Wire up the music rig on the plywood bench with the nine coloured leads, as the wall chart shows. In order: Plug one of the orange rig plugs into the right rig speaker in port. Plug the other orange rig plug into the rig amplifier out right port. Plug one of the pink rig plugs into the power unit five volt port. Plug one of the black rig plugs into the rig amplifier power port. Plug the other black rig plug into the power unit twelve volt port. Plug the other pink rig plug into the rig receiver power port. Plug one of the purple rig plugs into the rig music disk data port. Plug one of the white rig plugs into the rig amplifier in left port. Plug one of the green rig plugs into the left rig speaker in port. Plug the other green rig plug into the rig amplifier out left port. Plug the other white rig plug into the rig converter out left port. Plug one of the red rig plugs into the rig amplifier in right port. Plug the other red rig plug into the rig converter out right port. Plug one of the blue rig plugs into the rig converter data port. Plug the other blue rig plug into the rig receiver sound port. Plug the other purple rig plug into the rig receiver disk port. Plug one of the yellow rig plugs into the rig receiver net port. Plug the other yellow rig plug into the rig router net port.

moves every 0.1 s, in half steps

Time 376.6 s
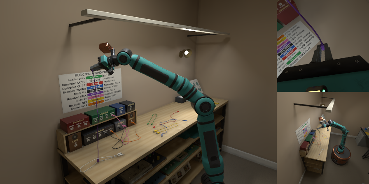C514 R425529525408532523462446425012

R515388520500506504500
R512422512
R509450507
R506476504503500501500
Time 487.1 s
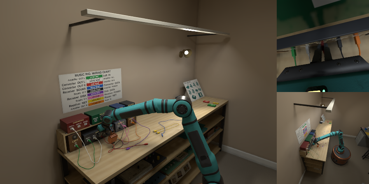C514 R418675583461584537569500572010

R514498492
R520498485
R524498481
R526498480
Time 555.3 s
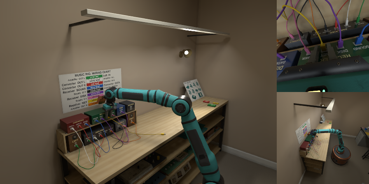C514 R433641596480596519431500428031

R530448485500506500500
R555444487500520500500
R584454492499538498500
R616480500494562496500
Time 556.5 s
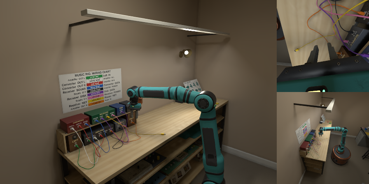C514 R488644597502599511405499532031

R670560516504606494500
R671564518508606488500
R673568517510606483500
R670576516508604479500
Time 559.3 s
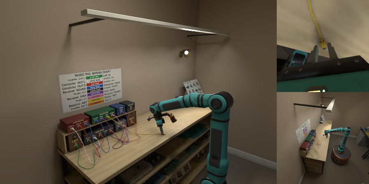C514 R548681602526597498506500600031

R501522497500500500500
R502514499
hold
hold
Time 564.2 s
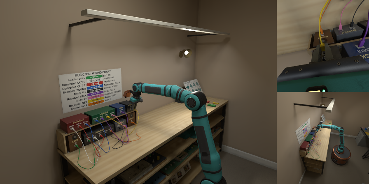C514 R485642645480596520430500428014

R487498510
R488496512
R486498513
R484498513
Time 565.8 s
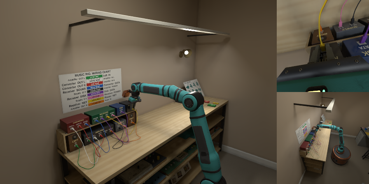C514 R481642647479596520430500428027

hold
hold
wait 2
R503494497
R507488495
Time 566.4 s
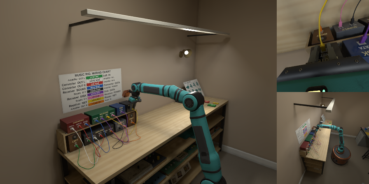C514 R482642647479596520430500428027

R512474488
R522458480
R537446464499500498500
R554438448498500494500
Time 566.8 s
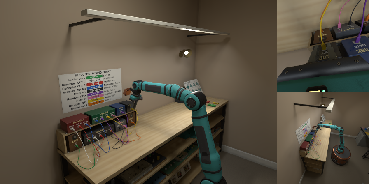C514 R486636644480596519430500428027

R576438428495500493500
R591442413492500491523
R603444401489500490500
R606446398489500490500
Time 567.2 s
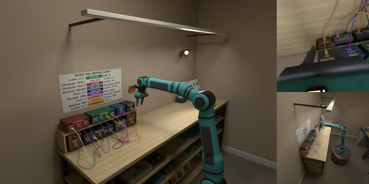C514 R500626630484598515430500428050

R599452405489500490500
R583460421492500491500
R557472445
R534484468496500495500
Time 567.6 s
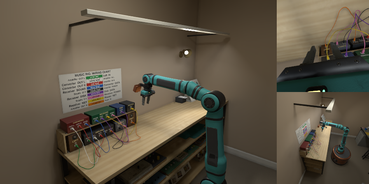C514 R513620617488599511430500428050

R517492484
hold
hold
R503496497
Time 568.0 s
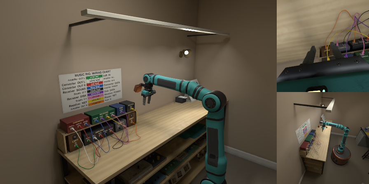C514 R514620616489599510430500428050

hold
hold
hold
hold
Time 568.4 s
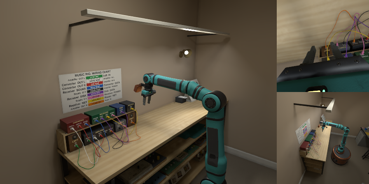C514 R514620616489599510430500428050

hold
hold
hold
hold
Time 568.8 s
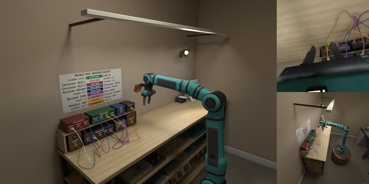C514 R514620616489599510430500428050

done
